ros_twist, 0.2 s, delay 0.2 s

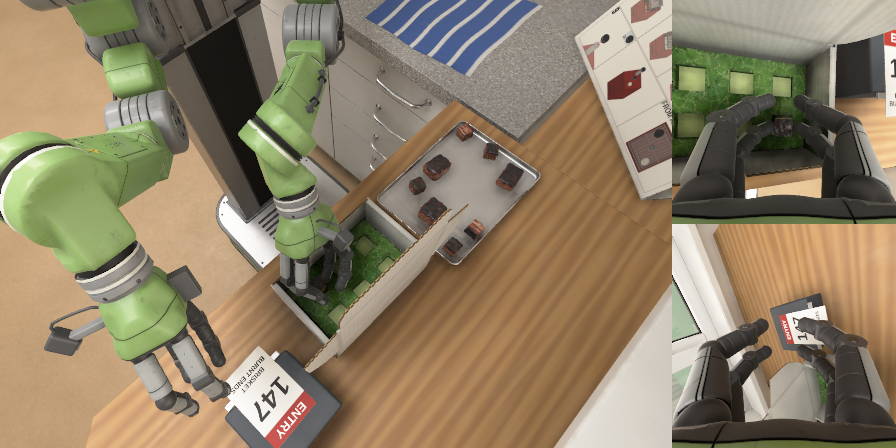R 520 -394 188, 59 -16 -79, -76 21 -61, 32, tips 18 -24 146, 18 24 147, -18 24 147, -18 -24 147. L 503 -204 54, 49 -23 -84, 1 -96 26, 19, tips 18 17 146, 18 -17 147, -18 -18 147, -18 19 147. Base. Camera 653 -288 652, -33 26 -91, 69 72 -4

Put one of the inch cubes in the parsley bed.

right_twist: {linear: {x: 0.000, y: 0.000, z: 0.000}, angular: {x: 0.00, y: 0.00, z: 0.00}}
right_gripper: {position: 0.032}
right_thumb: {thumb_x: 0.000, thumb_y: 0.000, thumb_z: 0.000}
right_index: {index_x: 0.000, index_y: 0.000, index_z: 0.000}
right_middle: {middle_x: 0.000, middle_y: 0.000, middle_z: 0.000}
right_ring: {ring_x: 0.000, ring_y: 0.000, ring_z: 0.000}
left_twist: {linear: {x: -0.001, y: 0.001, z: -0.004}, angular: {x: 0.00, y: 0.00, z: 0.00}}
left_gripper: {position: 0.019}
left_thumb: {thumb_x: 0.000, thumb_y: 0.000, thumb_z: 0.000}
left_index: {index_x: 0.000, index_y: 0.000, index_z: 0.000}
left_middle: {middle_x: 0.000, middle_y: 0.000, middle_z: 0.000}
left_ring: {ring_x: 0.000, ring_y: 0.000, ring_z: 0.000}
cmd_vel: {linear: {x: 0.000, y: 0.000}, angular: {z: 0.00}}
